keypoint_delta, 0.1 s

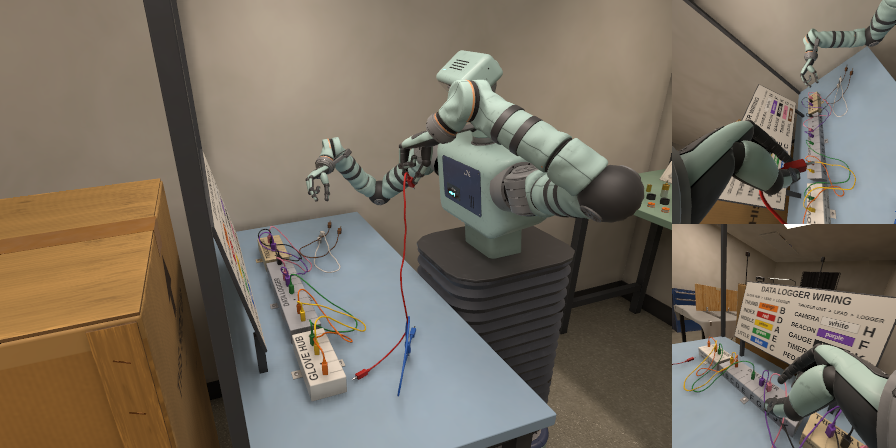R -70 476 1298, 20 77 -61, -82 -21 -53, 14, tips 12 21 105, 13 58 106, 5 37 62. L 146 301 917, -14 99 -1, 81 11 -58, 1, tips 12 -29 104, 13 -47 105, 5 -37 53. Base. Camera 1535, -2 40 92, 100 5 0

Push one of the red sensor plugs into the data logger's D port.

R500500500497498498505500503t500500500i500500500m500500500 L527455499456491480465490476t502482493i503517492m500500500 B500500500
